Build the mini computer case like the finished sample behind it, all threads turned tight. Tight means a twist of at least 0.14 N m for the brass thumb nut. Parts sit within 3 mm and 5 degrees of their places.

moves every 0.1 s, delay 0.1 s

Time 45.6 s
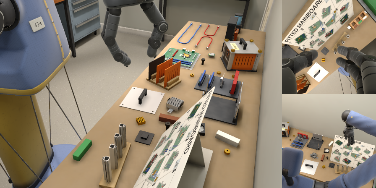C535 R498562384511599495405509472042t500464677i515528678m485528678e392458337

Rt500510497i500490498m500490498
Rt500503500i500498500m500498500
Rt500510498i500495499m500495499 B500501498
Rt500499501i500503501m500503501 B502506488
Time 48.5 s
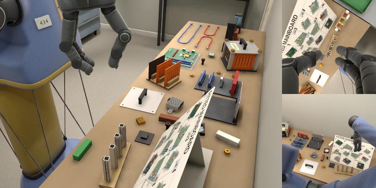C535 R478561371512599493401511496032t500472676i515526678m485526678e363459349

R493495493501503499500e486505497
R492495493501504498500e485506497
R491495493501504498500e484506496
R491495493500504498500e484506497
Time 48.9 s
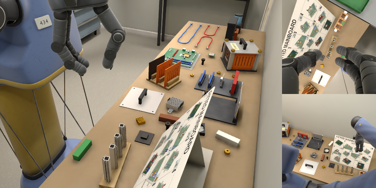C535 R475559367513599493401513501032t500472676i515526678m485526678e357460349

R490495492500504498500e484507497
R490495492501505498500e482509496
R489496491502505498500e481509496
R488496491501505498500e480510496
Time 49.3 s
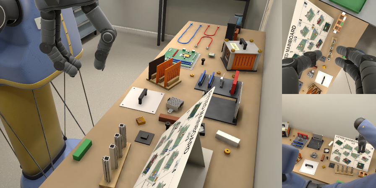C535 R472558363516599494402516508032t500472676i515526678m485526678e350463348

R488496491501505498500e480510496
R488496491502506497500e479512496
R488496491502506497500e478512496
R487497491502506497500e478514496
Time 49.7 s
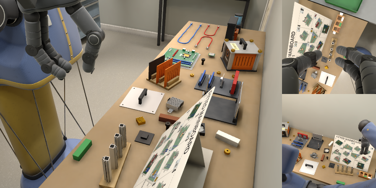C535 R467557359519598495403520516032t500472676i515526678m485526678e341466347

R487497491502505497500e478515496
R487498491502505497500e478516496
R487498492502506497500e479516496
R487499492503506497500e479517495
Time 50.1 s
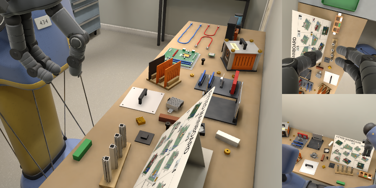C535 R462556354523597497406523524032t500472676i515526678m485526678e332472346

R487500492503506497500e479519495
R487501493504506497500e479520495
R488501494504506497500e480521495
R489501494504505497500e481522494
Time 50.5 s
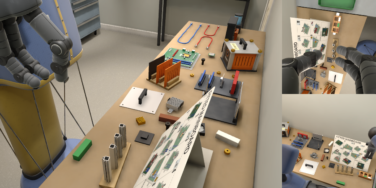C535 R457557350528596500410526534032t500472676i515526678m485526678e323479344

R489503495504505497500e481523494
R490503496504505497500e482524494
R491503497504505497500e483525494
R492504497504505497500e484525494
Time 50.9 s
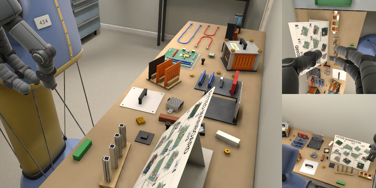C535 R452558347533594504414528543032t500472676i515526678m485526678e315487342

R493505498504505497500e484527493
R494505499505504497500e486527493
R495506499505504497500e487528493
R496506500505504497500
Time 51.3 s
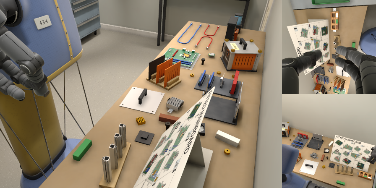C535 R450561346537592508419528550032t500472676i515526678m485526678e309498340

R497506502505504497500
R498506503505503497500
R499506503505503498500
R501506504505503498500e495526492
